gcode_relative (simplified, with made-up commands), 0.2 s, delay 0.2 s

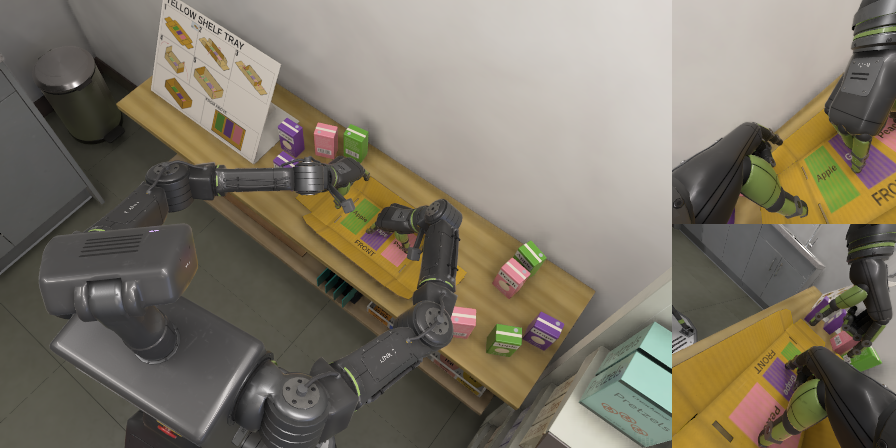R 566 -139 818, -1 6 -100, 0 100 6, 66, tips 16 -9 124, 15 99 126, 6 44 74, -9 41 66, -21 39 59. L 611 -14 888, 11 -2 -99, -96 27 -11, 60, tips 15 4 125, 15 -99 125, 6 -43 74, -10 -40 66, -21 -39 59. Base. Camera -56 -364 2116, 41 24 -88, 49 -87 -1

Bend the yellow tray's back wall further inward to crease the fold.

T1 G91 G1 X-0.2 Y-0.9 Z0.0 A0.0 B0.0 C0.0 S65.2
T2 G91 G1 X16.0 Y-5.7 Z-19.9 A-0.2 B0.8 C-0.9 S62.1
